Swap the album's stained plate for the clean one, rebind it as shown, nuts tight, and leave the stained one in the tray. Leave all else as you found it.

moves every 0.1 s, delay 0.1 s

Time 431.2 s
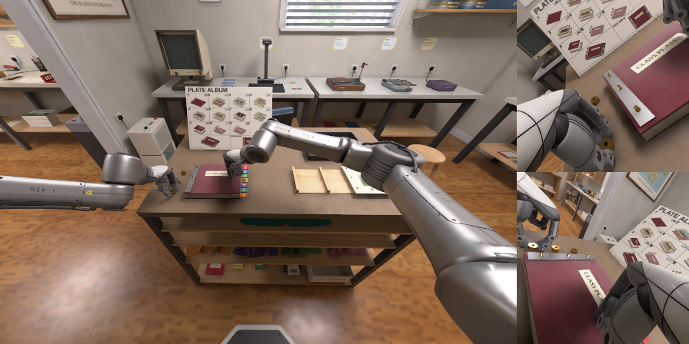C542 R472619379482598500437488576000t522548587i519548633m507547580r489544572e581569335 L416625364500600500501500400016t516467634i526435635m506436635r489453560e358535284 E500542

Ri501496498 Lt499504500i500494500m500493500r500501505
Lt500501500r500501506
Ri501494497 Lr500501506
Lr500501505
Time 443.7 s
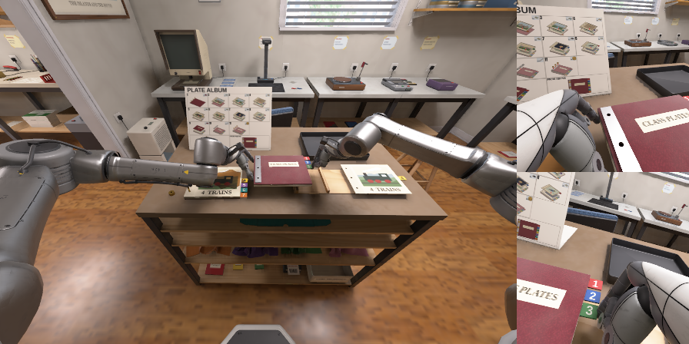C542 R557615388466594500517506598000t522548587i518555635m507547580r489544572e633563302 L496615386557582502504500400064t510504634i513396635m506453574r489455566e388559321 E500542

R530502499 L540501499
R529504498 L539503497
R527505498 L536505497
R522506498 L531506497
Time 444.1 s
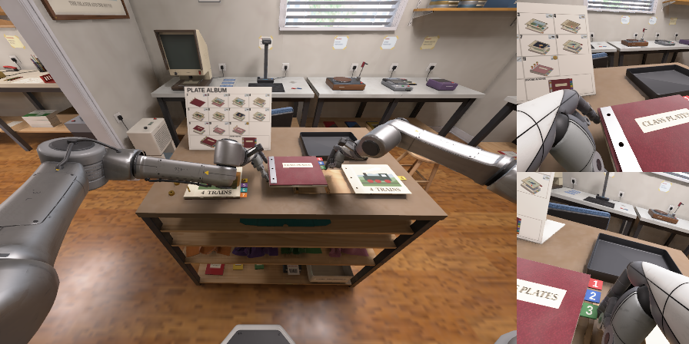C542 R572617389466594500517506598000t522548587i518555635m507547580r489544572e639562295 L510616387557582502504500400064t510504634i513396635m506453574r489455566e400562327 E500542

R515506498 L524506497
R508506498 L517505497
R504505498 L513505497
R500505498 L509505498e511505503
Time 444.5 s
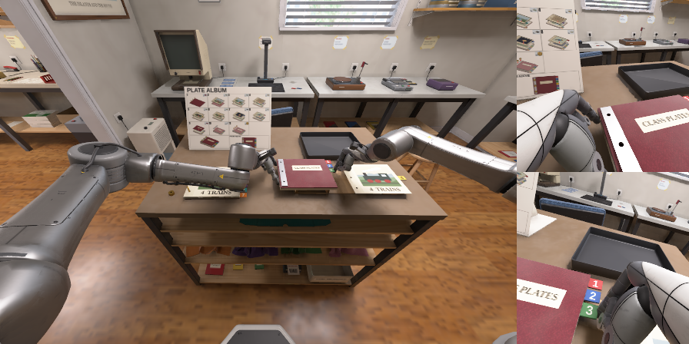C542 R580620389466594500517507598000t522548587i518555635m507547580r489544572e641562291 L519620386557582502504500400064t510504634i513396635m506453574r489455566e407567330 E500542

R497505498i500499499 L507505498e508503502
R496504499 L504503498
R496503499 L502503498
R498501499 L500501498t500496500i503502501
